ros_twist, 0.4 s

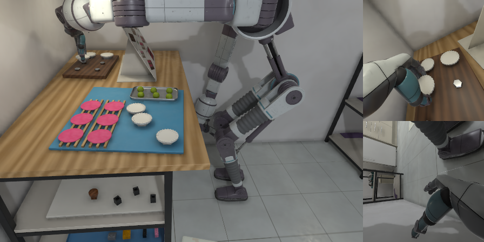R 6 -358 232, -80 -60 1, -47 62 -62, 119, tips 21 -14 152, 30 130 154, 6 130 155. L 907 -18 889, 0 -1 -100, -40 92 -1, 64, tips 22 -15 153, 34 -99 155, 9 -98 154. Base. Camera 333 1229 1306, 2 -84 -54, -100 -5 3

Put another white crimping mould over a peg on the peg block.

right_twist: {linear: {x: 0.000, y: 0.000, z: 0.000}, angular: {x: 0.00, y: 0.00, z: 0.00}}
right_gripper: {position: 0.119}
right_thumb: {thumb_x: 0.000, thumb_y: 0.000, thumb_z: 0.000}
right_index: {index_x: 0.000, index_y: 0.000, index_z: 0.000}
right_middle: {middle_x: 0.000, middle_y: 0.000, middle_z: 0.000}
left_twist: {linear: {x: 0.003, y: -0.002, z: -0.024}, angular: {x: 0.00, y: 0.00, z: 0.00}}
left_gripper: {position: 0.049}
left_thumb: {thumb_x: 0.000, thumb_y: 0.000, thumb_z: 0.000}
left_index: {index_x: 0.000, index_y: 0.000, index_z: 0.000}
left_middle: {middle_x: 0.000, middle_y: 0.000, middle_z: 0.000}
cmd_vel: {linear: {x: 0.000, y: 0.000}, angular: {z: 0.000}}
